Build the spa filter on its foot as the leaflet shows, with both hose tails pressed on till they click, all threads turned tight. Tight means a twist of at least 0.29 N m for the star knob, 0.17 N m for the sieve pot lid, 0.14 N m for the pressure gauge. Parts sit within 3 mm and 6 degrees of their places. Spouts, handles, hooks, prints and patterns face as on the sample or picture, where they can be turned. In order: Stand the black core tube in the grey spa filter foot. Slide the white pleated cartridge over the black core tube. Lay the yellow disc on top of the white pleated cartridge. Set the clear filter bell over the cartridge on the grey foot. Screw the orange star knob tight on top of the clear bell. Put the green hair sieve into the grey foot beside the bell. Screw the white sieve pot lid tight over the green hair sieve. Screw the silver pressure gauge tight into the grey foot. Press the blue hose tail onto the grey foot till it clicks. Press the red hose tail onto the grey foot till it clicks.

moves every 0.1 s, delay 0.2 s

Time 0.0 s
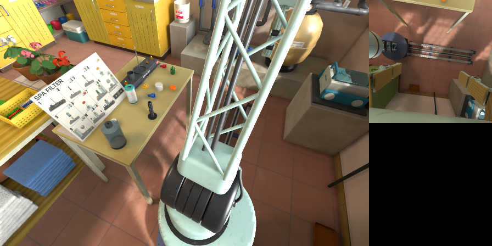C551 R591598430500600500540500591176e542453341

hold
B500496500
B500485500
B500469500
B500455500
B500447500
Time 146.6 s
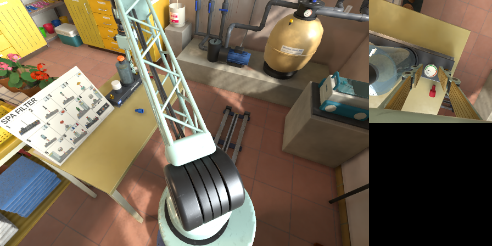C551 R413684521500600500517500599054e452544424

R500500500500458500500
R500500500500458500500
R500500500500458500500
R500500500500458500500
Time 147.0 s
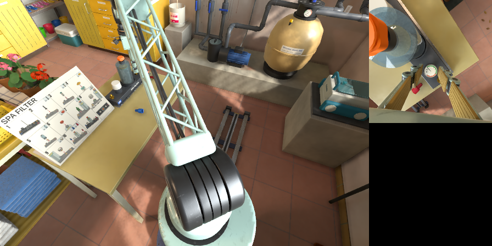C551 R413684521500600500458500591054e452544424

R500500500500458500500
R500500500500457500500
R500500500500458500500
R500500500500458500500
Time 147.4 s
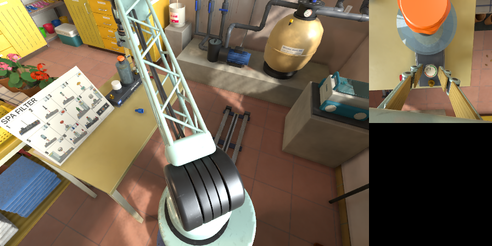C551 R413684521500600500414500551054e452544424

R500500500500458500500
R500500500500460500500
R500500500500475500500
R500500500500490500500
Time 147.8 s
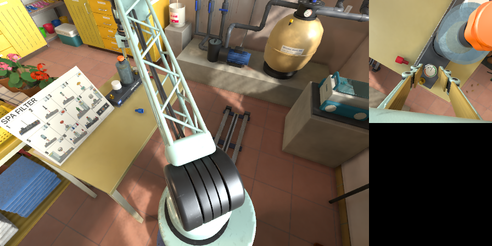C551 R413684521500600500400500492054e452544424

hold
hold
R500500500500502500484
hold
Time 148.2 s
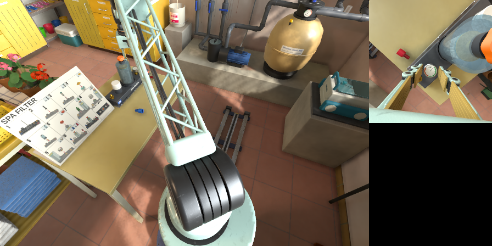C551 R413684521500600500403500476054e452544424

R500500500500503500500
R500500500500506500500
R500500500500520500500
R500500500500534500500
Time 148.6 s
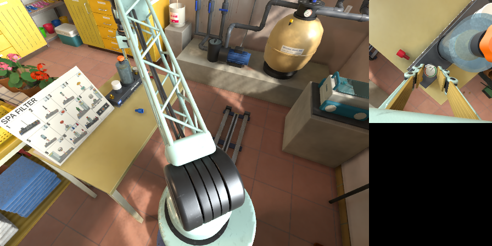C551 R413684521500600500402500480044e452544424

R500500500500541500490
R500500500500542500500
R500500500500542500500
R500500499500542500500
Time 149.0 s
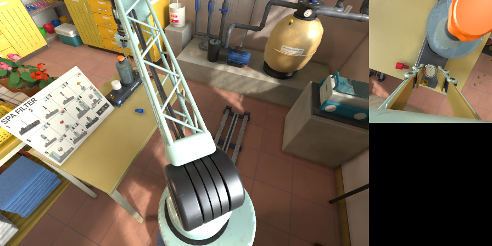C551 R413684521500600500404500526043e452545424

R500500499500542500500
R500500499500543500500
R500500499500543500500
R501500499500542500500
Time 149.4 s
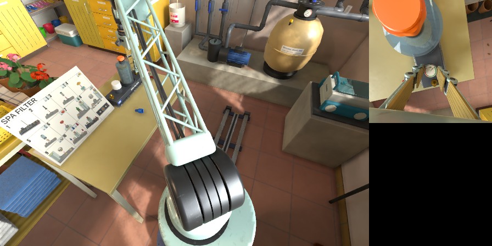C551 R413684521500600500436500577043e452544424

R501500499500542500500
R501500499500542500500
R500500499500542500500
R500500499500542500500
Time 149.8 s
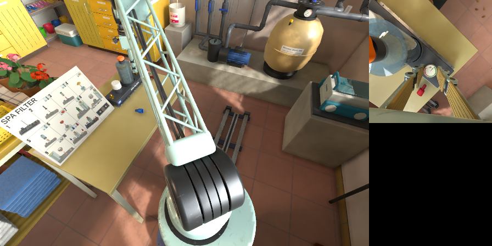C551 R413684521500600500492500600043e452544424

R501500499500542500500
R501500499500542500500
R501500499500542500500
R500500499500543500500
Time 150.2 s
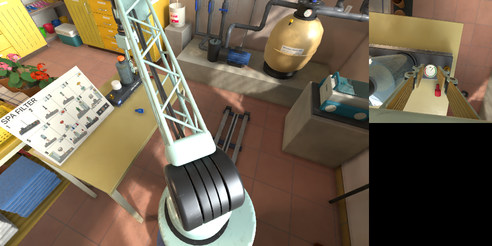C551 R413684521500600500550500587043e452544424

R500500498500543500500
R500500498500542500500
R500500498499542500500
R500500499499542500500
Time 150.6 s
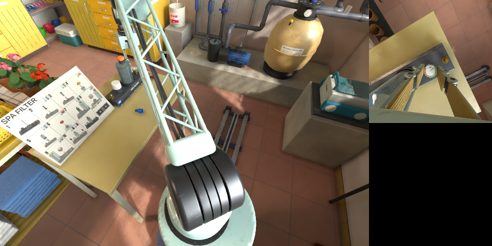C551 R413684521500600501591500542043e452544424

R500500498499542500500
R500500498499542500500
R500500498499542500500
R500500498499542500500
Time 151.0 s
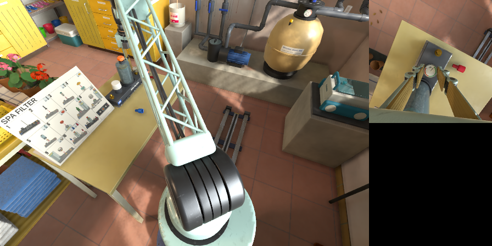C551 R413684521500600501599500483043e452544424

R500500498499543500500
R500500498499543500500
R500500499499542500500
R499500499499542500500
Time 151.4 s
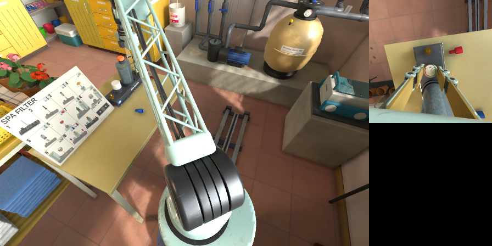C551 R413684521500600501571500430043e452544424

R499500499500542500500
R499500499500542500500
R499500499500542501500
R499500499500542501500
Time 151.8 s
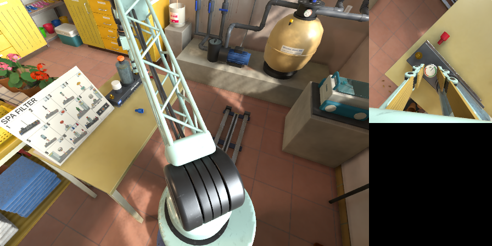C551 R413684521501600500519500402043e452544424

R499500499500542501500
R499500499500542500500
R499500499500542500500
R499500499500543500500
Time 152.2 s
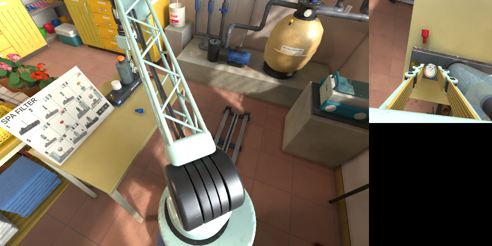C551 R413684521500600500459500409043e452544424

R500500499500540501500
R500500499500525500500
R500500500500509500500
hold
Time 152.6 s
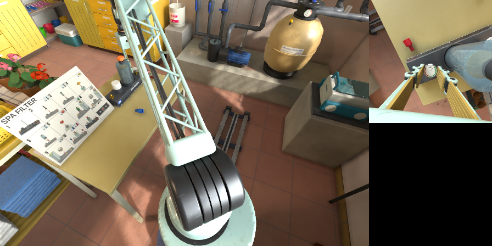C551 R413684521500600500416500446043e452544424

R499500499500500500500
hold
hold
R500500500500499500510
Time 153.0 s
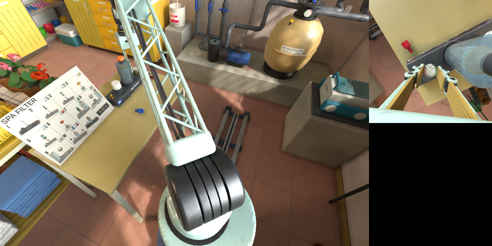C551 R413684521500600500414500449043e452544424

hold
R500500500500497500500
R500500500500493500500
R500500500500480500500
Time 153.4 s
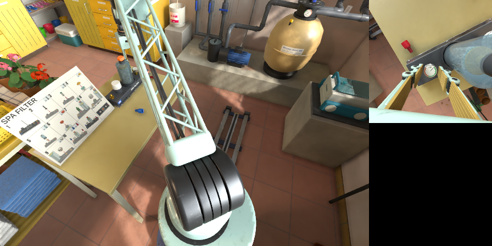C551 R413684521500600500415500448054e452544424

R500500500499466500500
R500500500499458500500
R500501500500457500500
R500500500500458500500
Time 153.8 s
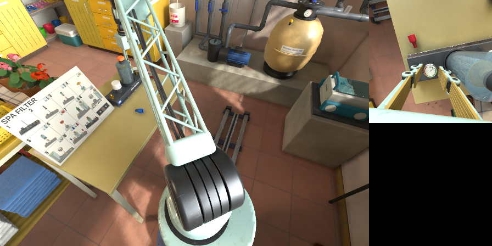C551 R413684521500600500437500422054e452544424

R500500500500458500500
R500500500500457500500
R500500499500457500500
R500500500500457500500
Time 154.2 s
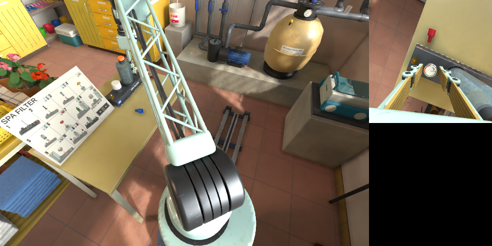C551 R413684521500600500493500400054e452544424

R500500500500458500500
R500500500500458500500
R500499500500458500500
R500500501500457500500
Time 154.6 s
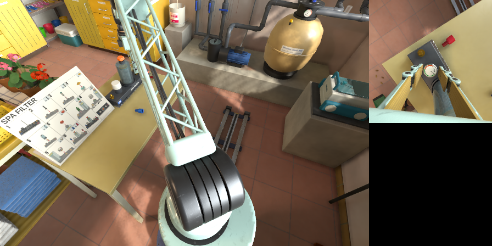C551 R413684521500600500552500415054e452544424

R500500500500457500500
R500500500500458500500
R500500500500458500500
R500500500500458500500
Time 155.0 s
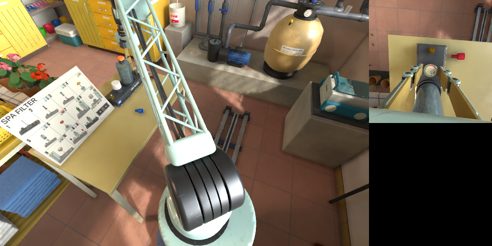C551 R413684521500600500592500460054e452544424

R500500500500457500500
R500500500500458500500
R500500500500471500500
hold
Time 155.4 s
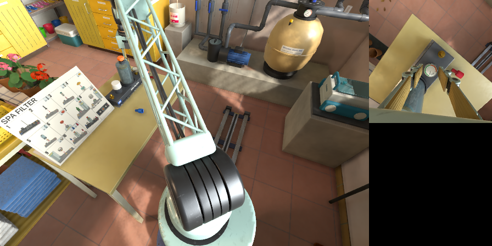C551 R413684521500600500598500520054e452544424

hold
hold
R500500500500501500484
R500500500
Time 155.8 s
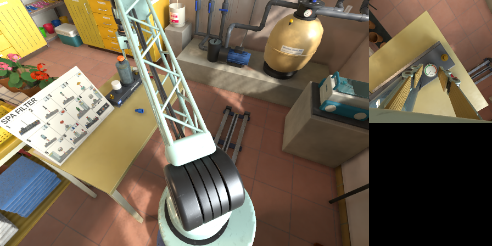C551 R413684521500600500593500537054e452544424

R500500500500502500500
R500500500500507500500
R500500500500521500500
R500500500500534500500
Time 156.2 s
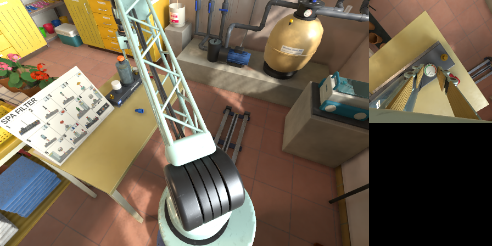C551 R413684521500600500594500535045e452544424

R500500500500542500500
R500500500500544500490
R500500500500544500500
R500500500500543500500
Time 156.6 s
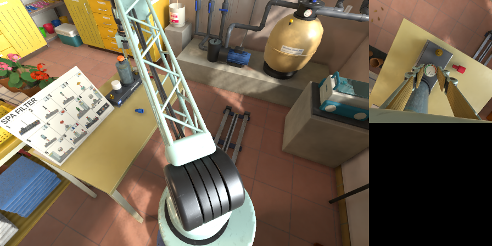C551 R413684521500600500599500487044e452544424

R500500500500544500500
R500501500500545500500
R501501501500548500500
R501501500500547500500
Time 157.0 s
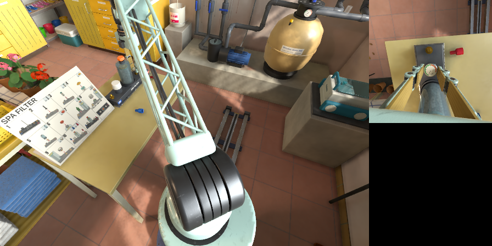C551 R413684521500600500575500434044e452544424

R501502499500548500500
R500502499500548500500
R500502499500547500500
R500502499499534500500
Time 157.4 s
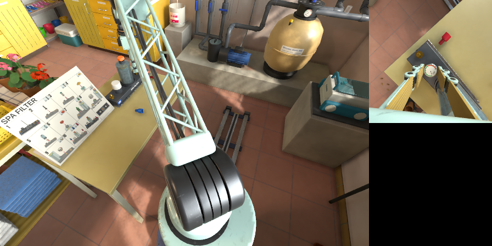C551 R413684521500600501523500403044e452544424

hold
hold
R501502499500503500500
hold
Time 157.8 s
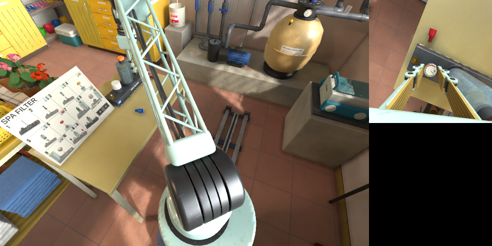C551 R413684521500600500487500401043e452545424

hold
R500500500500500500500
hold
hold
hold
R500500500500500500511
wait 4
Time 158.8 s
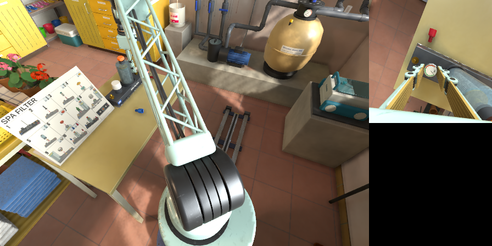C551 R413684521500600500487500401046e452544424

hold
R502486499500503500500
R506471498
R521463491502505499500
R536470482503506498500
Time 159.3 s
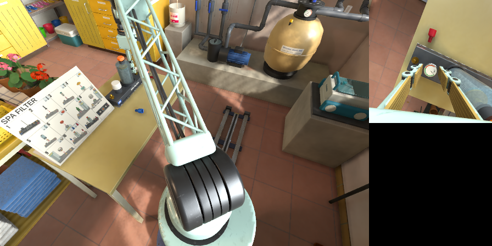C551 R413683521500600500486500401055e452543423

R539485463501507497500
R531496446498507495500
R522507435496506494500
R517509432495505494500
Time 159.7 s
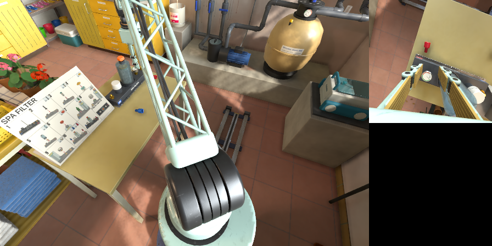C551 R424671513502600504478504403055e458524417

R512511432495504494500
R505514432495503494500
R499517431496502494500
R494519432496501495500
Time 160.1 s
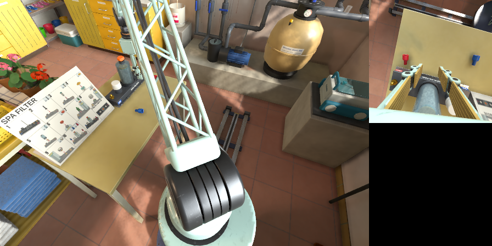C551 R432674486508600501471503404055e458509407

R488520433496500495500
R485521436496499495500
R484520441496498496500
R486519450497498497500
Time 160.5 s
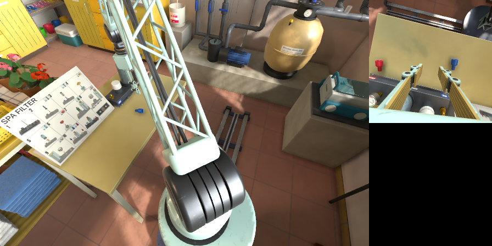C551 R431681459514599498469503405055e451503398

R490517466497499498500
R494515482
R498509494497500500500
hold
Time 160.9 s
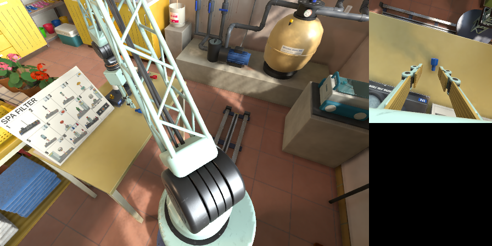C551 R425689439518598497472502404055e441503393

hold
hold
R500514500500500500481
R500525500
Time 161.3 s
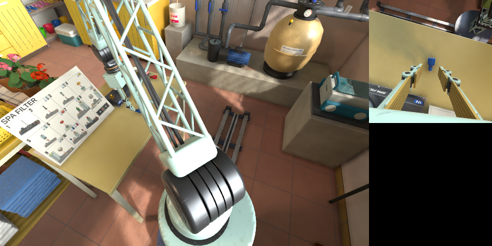C551 R425691437519598495472500404055e439505393

R500528500
R499518500
R500509499
hold
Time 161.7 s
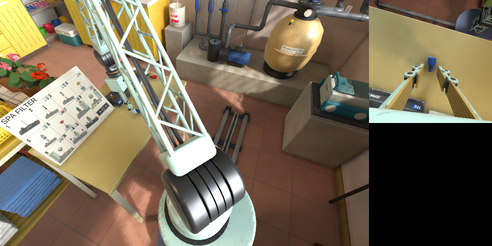C551 R425699437519598494472500404039e437510397

hold
hold
R500500501500500500473
hold
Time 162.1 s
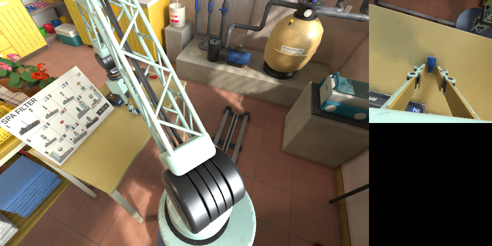C551 R425701437519598495472500404036e436512398

hold
hold
hold
hold
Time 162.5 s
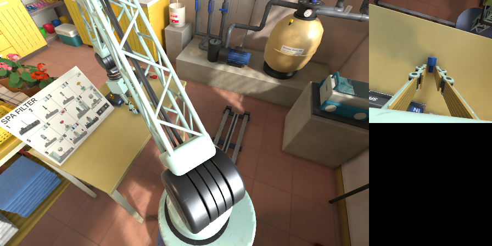C551 R425701437519598495472500404021e437512398

hold
hold
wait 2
R500495500497500502500
R499489500493500504500
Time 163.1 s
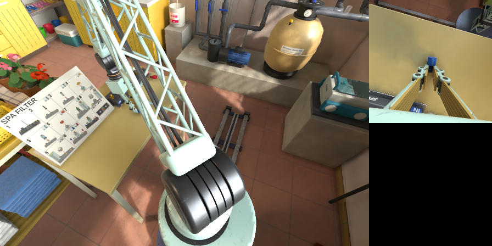C551 R425701437519598495472500404014e437512398

R498485500487500508500
R495485501483500512500
R492486504481501518500
R489487505481501523500
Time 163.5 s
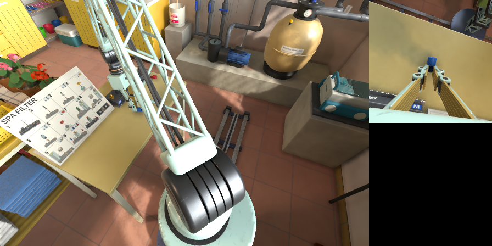C551 R424697437513598484473488405014e441511399

R487487507483502528500
R485487508485502532500
R482486510488503535500
R479487511490504538500
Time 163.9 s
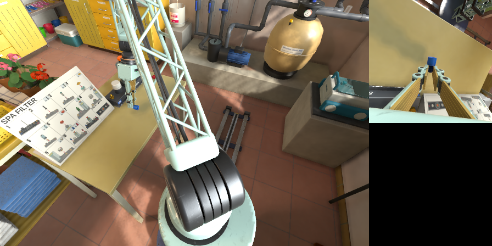C551 R420691439484591462480459411014e455515409

R476487513494506541500
R474487516498508543500
R474487516502511543500
R475489515505514541500
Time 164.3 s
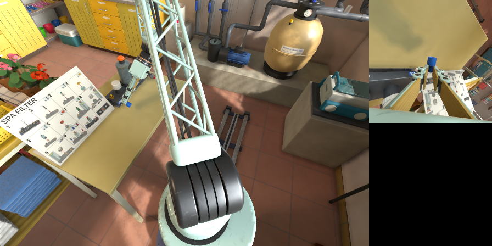C551 R411686443443568455501445416014e472525421

R477490515509518539500
R478491515513521535500
R479491515517523530500
R478491514520524524500
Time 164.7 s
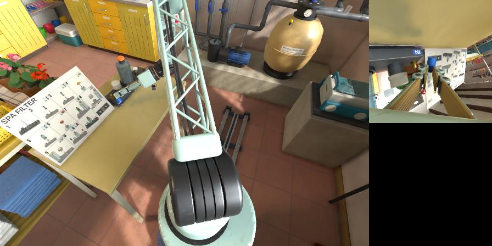C551 R401682449409532473512458410014e483541431

R480493514522524518500
R483497511522523512500
R488501509517518507500
R493504505511511503500
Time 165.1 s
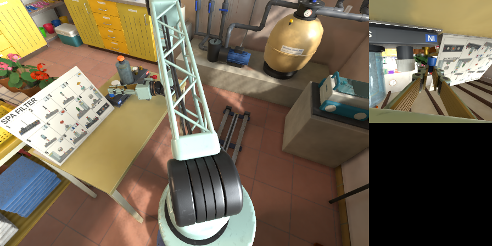C551 R392678454401506509490487401014e480554436

R496504503506505501500
hold
hold
hold
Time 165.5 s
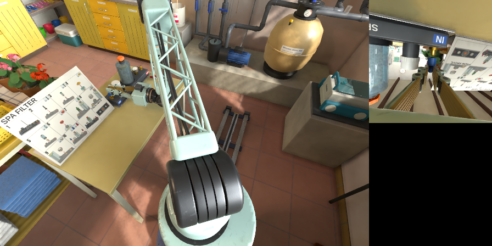C551 R389679456403500523477500403014e472561436

R500501500
R500504500501500500500
R500507499502500500500
R500509499
R500510500
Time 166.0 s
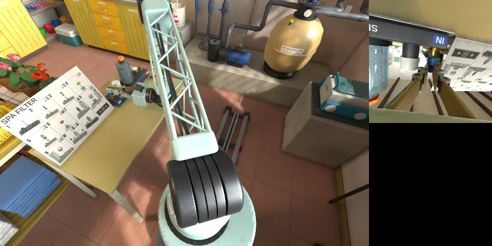C551 R389680456403500523477501403014e472562436

R500511500
R500511500
R500510500500501500500
R500509500
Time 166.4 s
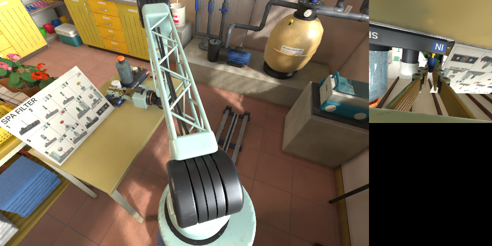C551 R389684456403500523477502403014e472566437

R500511500
R500514500
hold
hold
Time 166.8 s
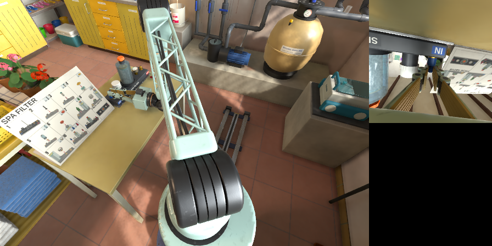C551 R389686457403497524476502403014e471570438

R499514500
hold
R499513500
R500509500
R500504500499500497500
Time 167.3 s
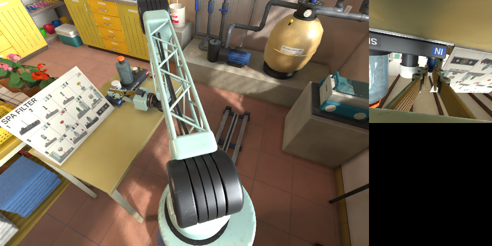C551 R389686457403495523476502403014e471572439

R500501500
R500499500500500498500
R500498500
hold
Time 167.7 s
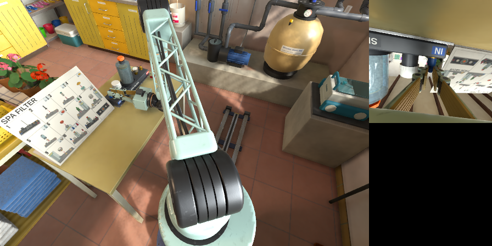C551 R389685456403497523476502403014e471570438

hold
R500500500500500500500
hold
hold
hold
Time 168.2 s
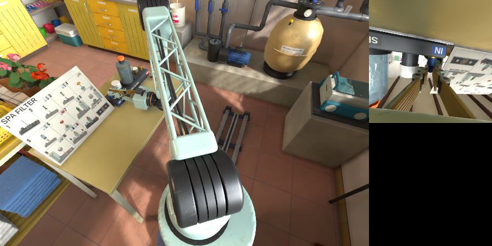C551 R389685456403499523477502403014e471568438

R500500500500500500513
hold
hold
hold
hold
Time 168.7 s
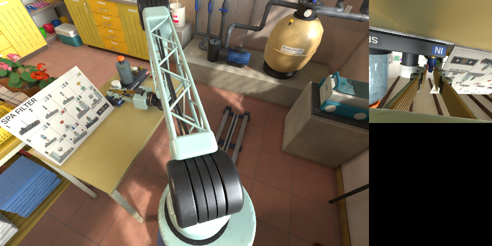C551 R389685456403499523477502403028e471568438

hold
R511500497495497501508
R523500496489493501500
R534499501483485501500
R538500509480477498500
